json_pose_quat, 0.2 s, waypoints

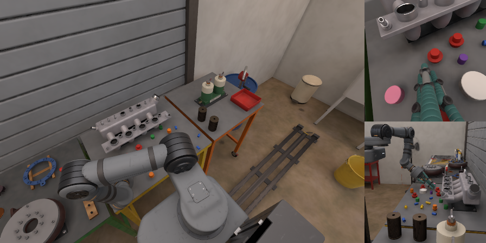R 533 134 863, 79 -21 -58, 6 -91 41, 15. Base. Camera 1 121 1718, 52 -40 -76, -61 -79 0
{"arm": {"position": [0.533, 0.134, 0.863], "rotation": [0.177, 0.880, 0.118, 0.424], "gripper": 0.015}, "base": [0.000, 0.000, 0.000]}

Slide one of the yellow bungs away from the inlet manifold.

{"arm": {"position": [0.533, 0.135, 0.865], "gripper": 0.034}}
